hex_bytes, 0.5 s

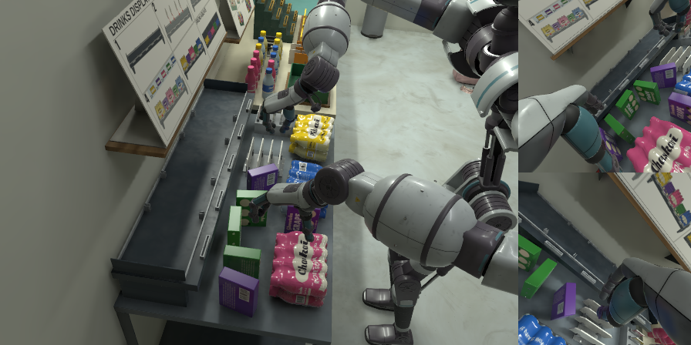R 101 786 1104, 6 98 20, -99 3 16, 13, tips 21 42 153, 30 75 155, 6 75 154. L 101 782 680, -1 100 -1, 88 0 -48, 119, tips 21 14 152, 30 -130 154, 6 -130 154. Base. Camera 1089, 3 67 74, 100 -5 0

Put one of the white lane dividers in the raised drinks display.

5107C3CC88425FD80CE3E8008008008008008008008008008008027FA800800800000800800800800800800800800800800800800
